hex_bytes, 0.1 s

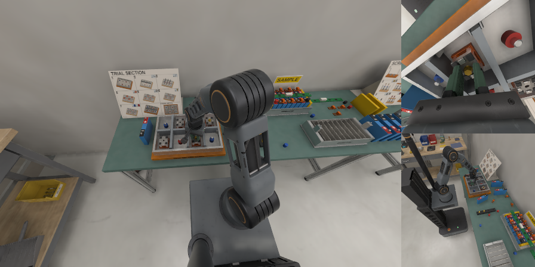R -26 624 407, 1 100 -1, -95 1 31, 22. Base. Head -5 56. Camera 718, 0 83 56, 100 0 0

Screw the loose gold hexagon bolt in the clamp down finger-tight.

800800800800800800FB7800800800800800
